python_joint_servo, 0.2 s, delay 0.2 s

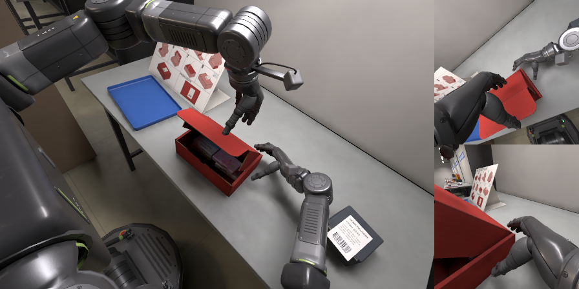R joints 56 42 -57 69 122 -56 -25, 547 -151 65, -27 64 -72, 80 57 20, 96, tips 15 -12 123, 21 106 124, 4 106 126, -12 107 122, -27 102 103. L joints 109 0 -84 76 87 -97 80, 451 -100 271, -33 -2 -95, -94 -7 33, 92, tips 15 7 124, 21 -101 125, 4 -100 125, -13 -101 121, -28 -100 104. Torso joints 298. Base. Camera 130 -290 635, 50 38 -78, 71 -70 11
right.servo_j([0.984, 0.729, -0.990, 1.207, 2.130, -0.977, -0.439])
right.gripper.move(0.096)
right.move_thumb(0.015, -0.012, 0.123)
right.move_index(0.021, 0.106, 0.124)
right.move_middle(0.004, 0.106, 0.126)
right.move_ring(-0.012, 0.107, 0.122)
right.move_little(-0.027, 0.102, 0.103)
left.servo_j([1.897, -0.005, -1.461, 1.325, 1.515, -1.694, 1.399])
left.gripper.move(0.092)
left.move_thumb(0.015, 0.007, 0.124)
left.move_index(0.021, -0.101, 0.125)
left.move_middle(0.004, -0.100, 0.125)
left.move_ring(-0.013, -0.101, 0.121)
left.move_little(-0.028, -0.100, 0.104)
torso.move(0.298)
base.move(0.000, 0.000, 0.000)

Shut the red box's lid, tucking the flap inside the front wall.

right.servo_j([0.950, 0.736, -0.995, 1.265, 2.114, -0.929, -0.422])
right.move_index(0.021, 0.106, 0.123)
right.move_little(-0.028, 0.104, 0.102)
left.servo_j([1.803, 0.016, -1.512, 1.531, 1.484, -1.649, 1.589])
left.move_thumb(0.015, 0.006, 0.124)
left.move_index(0.021, -0.100, 0.125)
left.move_middle(0.004, -0.101, 0.125)
left.move_little(-0.029, -0.100, 0.105)
